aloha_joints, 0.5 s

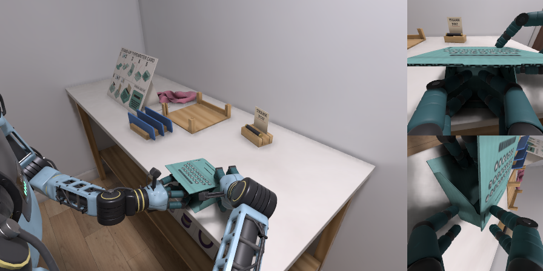R joints 19 31 -26 101 68 -60 -37, 526 -78 54, 37 72 -59, 31 51 81, 48, tips 19 -33 131, 19 31 131, -19 33 131, -19 -33 131. L joints 7 21 -64 109 -57 -60 168, 459 8 28, 96 -12 -24, -12 -99 0, 9, tips 19 12 131, 19 -12 131, -19 -13 131, -19 12 131. Torso joints 666. Base. Camera 166 -427 528, 54 66 -52, 77 -64 -2
[0.114, 0.361, -1.114, 1.902, -1.002, -1.055, 2.940, 0.08, 0.019, 0.012, 0.131, 0.019, -0.012, 0.131, -0.019, -0.013, 0.131, -0.019, 0.012, 0.131, 0.330, 0.538, -0.450, 1.767, 1.191, -1.039, -0.643, 0.43, 0.019, -0.033, 0.131, 0.019, 0.031, 0.131, -0.019, 0.033, 0.131, -0.019, -0.033, 0.131, 0.666, 0.000, 0.000, 0.000]

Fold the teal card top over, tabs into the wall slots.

[-0.062, 0.518, -1.104, 2.213, -0.910, -1.052, 2.748, 0.10, 0.019, 0.016, 0.131, 0.019, -0.016, 0.131, -0.019, -0.016, 0.131, -0.019, 0.016, 0.131, 0.302, 0.543, -0.449, 1.786, 1.170, -0.994, -0.678, 0.41, 0.019, -0.033, 0.131, 0.019, 0.029, 0.131, -0.019, 0.033, 0.131, -0.019, -0.033, 0.131, 0.666, 0.000, 0.000, 0.000]
